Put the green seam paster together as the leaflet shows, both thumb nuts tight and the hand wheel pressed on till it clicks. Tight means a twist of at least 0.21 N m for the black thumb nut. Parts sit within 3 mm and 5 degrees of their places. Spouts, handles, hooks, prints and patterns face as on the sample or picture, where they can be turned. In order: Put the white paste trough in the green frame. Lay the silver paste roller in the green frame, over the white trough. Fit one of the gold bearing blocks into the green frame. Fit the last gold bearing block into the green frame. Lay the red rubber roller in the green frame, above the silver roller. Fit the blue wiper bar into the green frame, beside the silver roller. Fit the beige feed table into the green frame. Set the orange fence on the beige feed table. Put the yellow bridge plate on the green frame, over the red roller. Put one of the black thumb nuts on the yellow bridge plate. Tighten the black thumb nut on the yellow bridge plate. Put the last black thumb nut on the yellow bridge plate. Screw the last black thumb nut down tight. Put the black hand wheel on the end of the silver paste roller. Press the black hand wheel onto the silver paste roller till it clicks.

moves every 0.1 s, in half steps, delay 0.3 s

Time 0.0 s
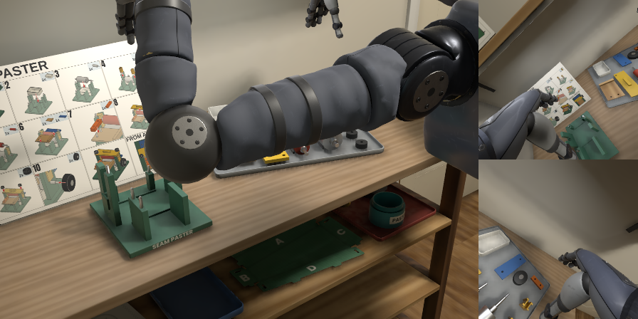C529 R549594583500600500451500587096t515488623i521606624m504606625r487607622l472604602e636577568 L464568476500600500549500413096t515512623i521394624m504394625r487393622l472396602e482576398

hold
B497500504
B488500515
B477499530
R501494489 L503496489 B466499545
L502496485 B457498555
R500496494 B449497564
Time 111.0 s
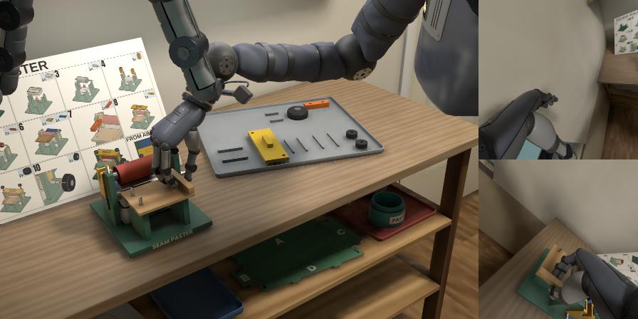C529 R468629469497600499420497440020t516529624i523564625m508564625r490542559l478540554e557593524 L482526320500600500599500489096t515512623i521394624m504394625r487393622l472396602e555533290

R500482500r500500502e499502496
R500472500r500500502l501499502
R502476499r500500502l501500502
R500482500
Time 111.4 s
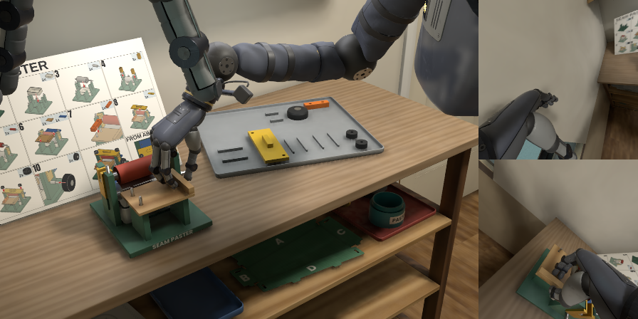C529 R468629469497600499420497440020t515529624i523564625m507564625r490541563l478539557e556593523 L482526321500600500599500489096t515512623i521394624m504394625r487393622l472396602e555533290

Rr500499501
Rr500499501
hold
hold
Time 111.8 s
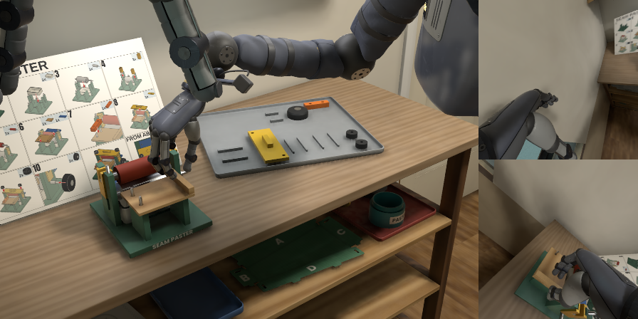C529 R468624469497600499420497440020t515529624i523564625m507564625r490541565l479539559e555593524 L482526320500600500599500489096t515512623i521394624m504394625r487393622l472396602e555533290

R506474507500502500500t500493500i500507500m500507500
R511452518500508500500
R523458537500518500500
R535476559500526500500
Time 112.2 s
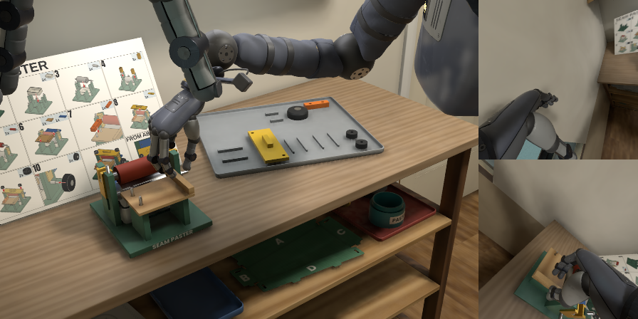C529 R469622470497600499420497440022t515528624i523565625m507566625r490540566l479539560e555592524 L482526320500600500599500489096t515512623i521394624m504394625r487393622l472396602e555533290

R545494575500532500500
R549508582499536498500
R550514584501536498500
R550514584502536499500
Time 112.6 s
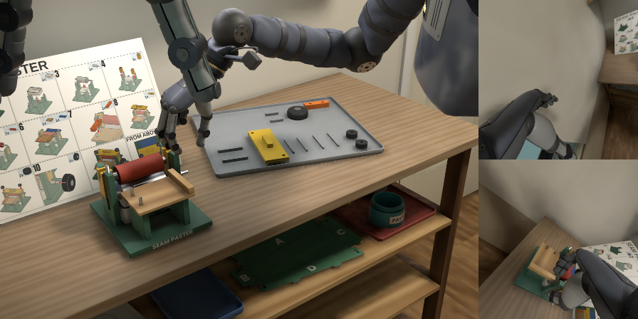C529 R476616481497600499410497456034t515523624i524571625m507571625r490540566l479539560e565591531 L482526320500600500599500489096t515512623i521394624m504394625r487393622l472396602e555533290

R550516584500538500500
R552516583499538498500
R552514585501538498500e577486508
R550514586502538499500
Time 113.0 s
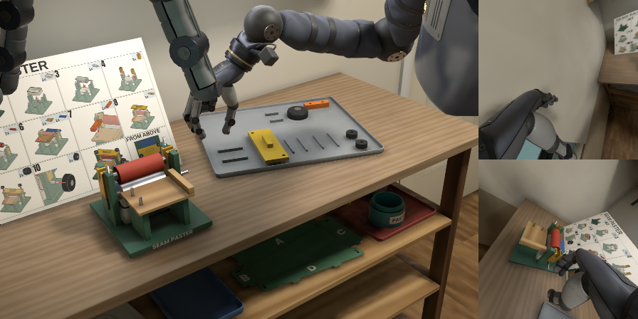C529 R487619500497600500402497483034t515523624i524571625m507571625r490540566l479539560e583588538 L482526320500600500599500489096t515512623i521394624m504394625r487393622l472396602e555533290

R550516584500536500500
R550514584499536498500
R550514584501538498500
R550516584502538499500
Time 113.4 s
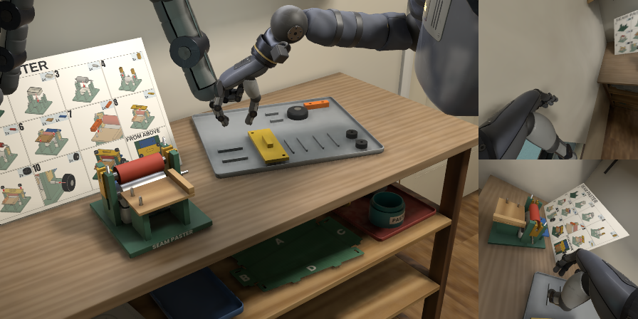C529 R498622518498600500401498511034t515523624i524571625m507571625r490540566l479539560e600584539 L482526321500600500599500489096t515512623i521394624m504394625r487393622l472396602e555533290

R550516584502538499500
R550514584499538498500
R550514584499536498500
R552516583499536498500
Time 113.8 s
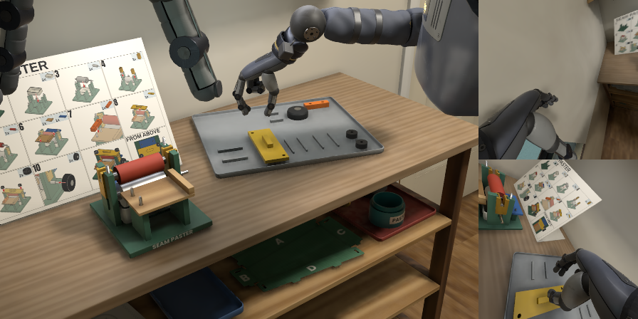C529 R509625537498600501408498539034t515523624i524571625m507571625r490540566l479539560e612582536 L482526321500600500599500489096t515512623i521394624m504394625r487393622l472396602e555533290

R552516583502538499500
R550516584502538499500
R550514584500538500500
R550514584499538498500
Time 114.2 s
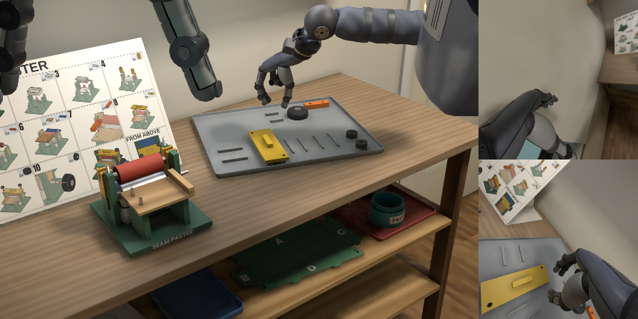C529 R520628556499600500422499563034t515523624i524571625m507571625r490540566l479539560e620582531 L482526321500600500599500489096t515512623i521394624m504394625r487393622l472396602e555533290

R550514584499536498500e502504493
R548514586500536500500e499504498
R550516586502538499500e493506498
R549516582502538499500
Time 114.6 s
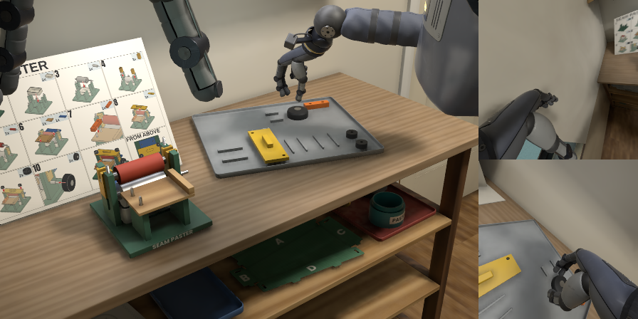C529 R531631574500600500443500582034t515523624i524571625m507571625r490540566l479539560e622584528 L482526320500600500599500489096t515512623i521394624m504394625r487393622l472396602e555533290

R545524573499534498500
R537532560499528498500
R523534539502516499500
R509532516502506499500
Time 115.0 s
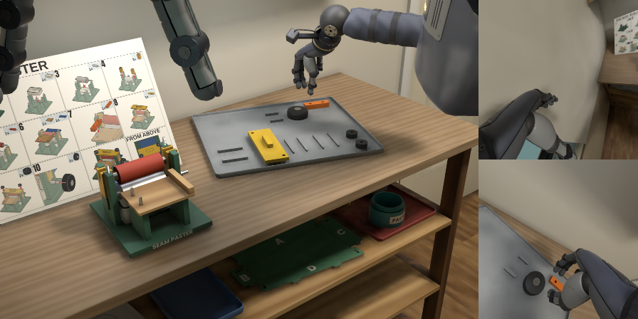C529 R542637594500600499470501595034t515523624i524571625m507571625r490540566l479539560e619585527 L482526320500600500599500489096t515512623i521394624m504394625r487393622l472396602e555533290

R503528503502502499500
R500524500
R500516500
hold
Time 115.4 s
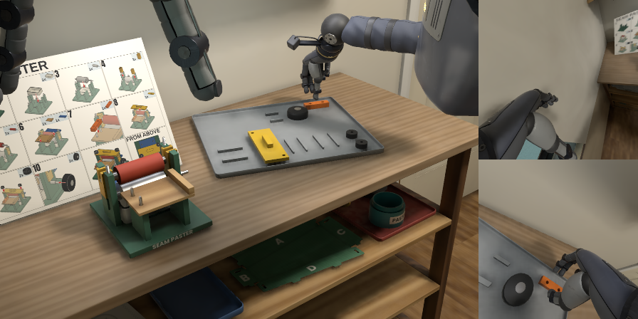C529 R545643597500600500475500597034t515523624i524571625m507571625r490540566l479539560e617587527 L482526321500600500599500489096t515512623i521394624m504394625r487393622l472396602e555533290

hold
hold
hold
R500504500
R500508500
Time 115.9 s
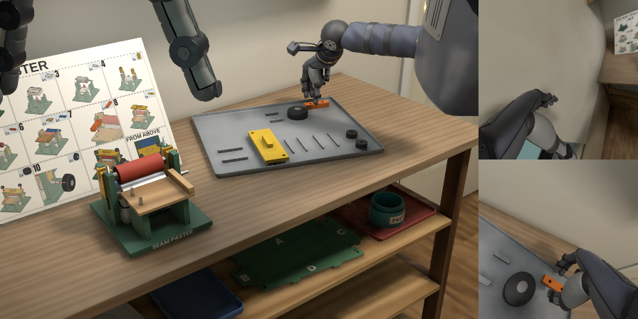C529 R545645597500600500475500597034t515523624i524571625m507571625r490540566l479539560e616588526 L482526321500600500599500489096t515512623i521394624m504394625r487393622l472396602e555533290

R500510500
R500510500
R500510500
R500512500
R499512498
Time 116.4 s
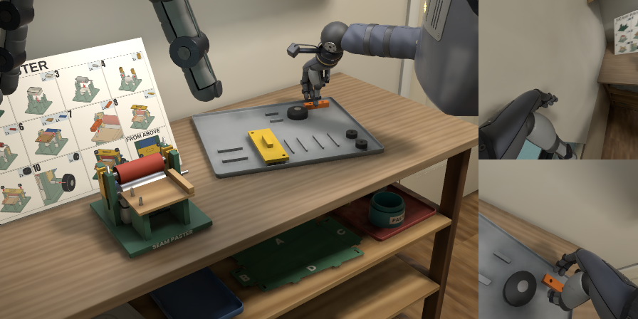C529 R545646597500600500475500597034t515523624i524571625m507571625r490540566l479539560e616589526 L482526321500600500599500489096t515512623i521394624m504394625r487393622l472396602e555533290

R500508500
hold
R500500500
hold
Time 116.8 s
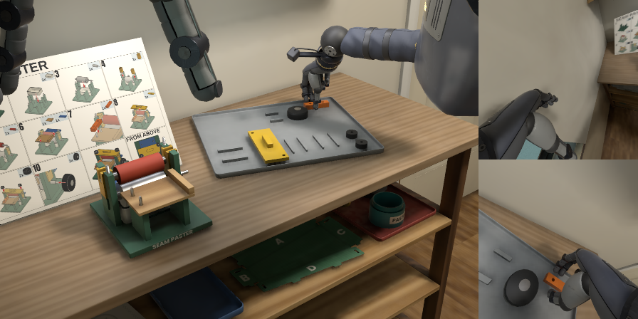C529 R544649597500600500475500597034t515523624i524571625m507571625r490540566l479539560e615589525 L482526321500600500599500489096t515512623i521394624m504394625r487393622l472396602e555533290

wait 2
Rt500504500i500496500m500496500
hold
Rt500504500i500496500m500496500
Rt500503500i500496500m500496500
Rt500503500i500496500m500496500
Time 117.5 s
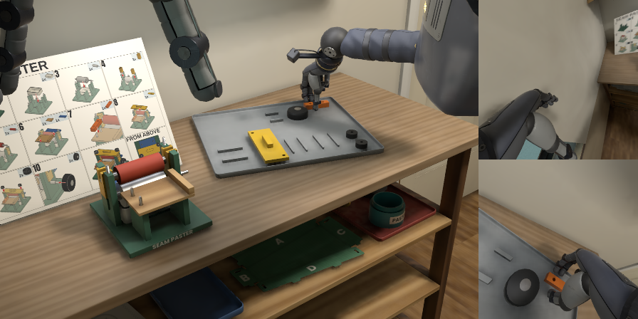C529 R544649597500600500475500597030t515524624i524569625m507569625r490540566l479539560e615589525 L482526321500600500599500489096t515512623i521394624m504394625r487393622l472396602e555533290

Rt500503500i500496500m500496500
Rt499503500i500496500m500495500
Rt499503500i500496500m500495500
Rt500503500i500496500m500495500
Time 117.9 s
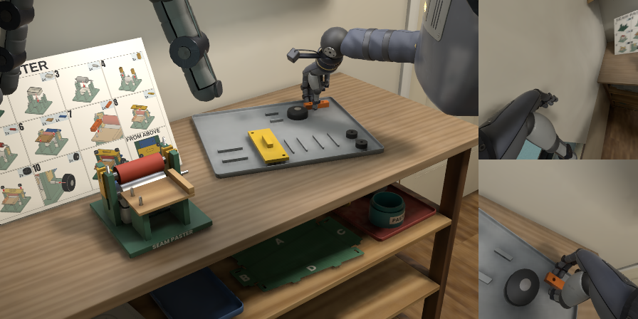C529 R545649597500600500475500597021t516528624i524564625m507564625r490540566l479539560e615589525 L482526321500600500599500489096t515512623i521394624m504394625r487393622l472396602e555533290

Rt500499500i500496500m500501500
Rt500502500i500499500m500499500
Rt501508498i500498499m499497498r500500499l500500499
Rt501514496i499496498m499493497r500500497l500500497
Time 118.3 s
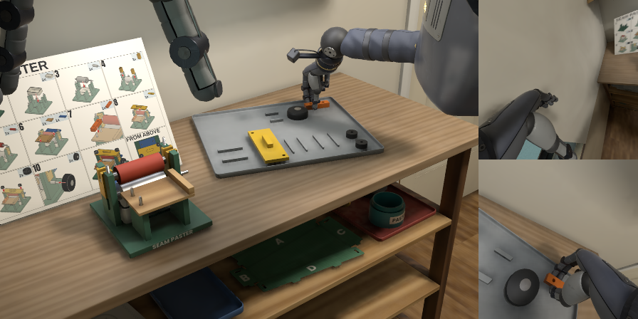C529 R545649597500600500475500597016t515529625i524560626m507560626r490540566l479539560e615589525 L482526320500600500599500489096t515512623i521394624m504394625r487393622l472396602e555533290

Rt501515496i499494498m499493497
R500492500t501514496i499493498r500500497
R497466497500498500500r500500497l501501497
R491446488500494500500m500493497e518482514
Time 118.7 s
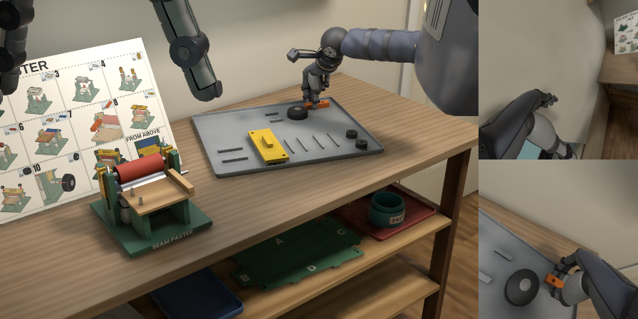C529 R545649597500600500475500597014t515531624i524560625m506560625r490540564l479539558e615589525 L482526321500600500599500489096t515512623i521394624m504394625r487393622l472396602e555533290

R478446467500488500500r500500497e520482511
R466456445498480501500r500500497l500500498
R453468426498472501500
R444476416500468500500r500501498l500500498
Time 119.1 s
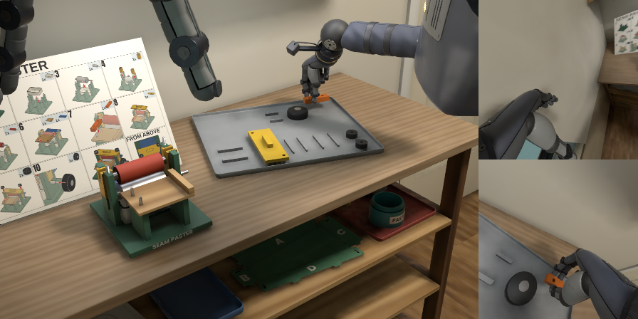C529 R543641595500600501472499596013t515531624i524560625m506560625r490540561l479540555e618587527 L482526321500600500599500489096t515512623i521394624m504394625r487393622l472396602e555533290

R443480412500466500500
R443480412500466500500
R443478412498466501500r500501499l500501499e492494515
R443478412498466501500
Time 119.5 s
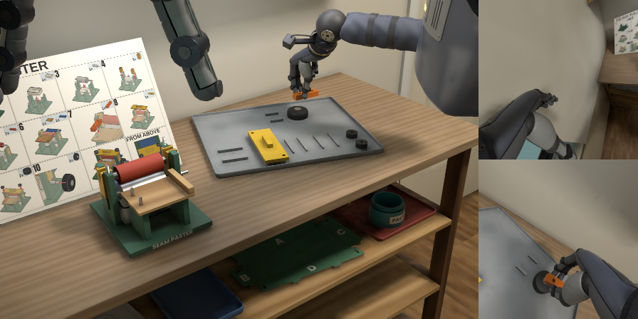C529 R532634579500600501453499588013t515531624i524559625m506560625r490540558l479540552e619586526 L482526320500600500599500489096t515512623i521394624m504394625r487393622l472396602e555533290

R443480412500466500500
R443478412500466500500r499501499l500501499
R443478412498466501500
R443478414498464501500
